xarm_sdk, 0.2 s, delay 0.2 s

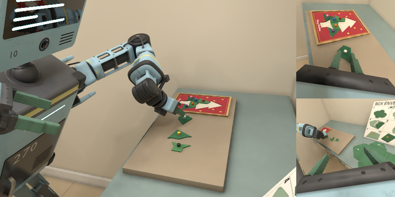R 352 -169 297, 58 64 -50, 73 -68 -3, 110. L 473 378 65, 38 66 -65, 87 -50 1, 28. Base. Camera 727 -542 522, -35 85 -38, 93 36 -5
right.set_servo_cartesian([351.7, -169.3, 297.0, -176.3, -60.1, 43.6])
right.set_gripper_position(850)
left.set_servo_cartesian([472.9, 378.2, 64.7, 179.3, -49.7, 60.8])
left.set_gripper_position(216)
base.move(0.0, 0.0, 0.0)

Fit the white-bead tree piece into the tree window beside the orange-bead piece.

right.set_servo_cartesian([351.7, -169.1, 297.0, -176.3, -60.1, 43.6])
left.set_servo_cartesian([485.4, 401.0, 44.1, 179.4, -49.6, 60.8])
base.move(-0.2, 0.2, 0.0)
